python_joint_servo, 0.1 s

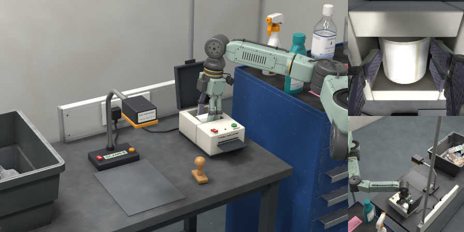R joints 86 91 -83 78 95 -92 -49, 660 -417 74, 9 9 -99, -67 74 0, 68. Torso joints 572. Camera 371 1295 932, 20 -87 -44, -97 -23 1
arm.servo_j([1.497, 1.581, -1.456, 1.366, 1.655, -1.604, -0.862])
arm.gripper.move(0.068)
torso.move(0.572)

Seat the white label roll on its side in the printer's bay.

arm.servo_j([1.495, 1.601, -1.433, 1.362, 1.670, -1.632, -0.859])
arm.gripper.move(0.071)
